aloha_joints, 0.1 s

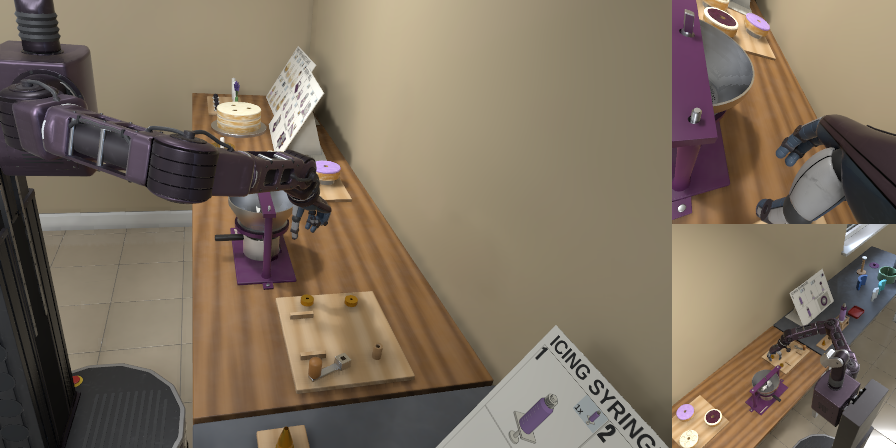R joints 91 44 -107 93 94 -40 4, 540 -103 162, -12 4 -99, 71 70 -6, 43, tips 13 12 104, 20 67 105, 5 67 105, -8 34 55, -18 33 51. Torso joints 687. Base. Camera 364 -1036 707, 22 85 -48, 97 -20 10
[1.595, 0.760, -1.869, 1.617, 1.646, -0.695, 0.072, 0.53, 0.013, 0.012, 0.104, 0.020, 0.067, 0.105, 0.005, 0.067, 0.105, -0.008, 0.034, 0.055, -0.018, 0.033, 0.051, 0.687, 0.000, 0.000, 0.000]

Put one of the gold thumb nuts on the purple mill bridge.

[1.487, 0.803, -1.862, 1.558, 1.630, -0.603, -0.083, 0.53, 0.013, 0.012, 0.104, 0.020, 0.067, 0.105, 0.005, 0.067, 0.105, -0.008, 0.034, 0.055, -0.017, 0.033, 0.050, 0.687, 0.000, 0.000, 0.000]
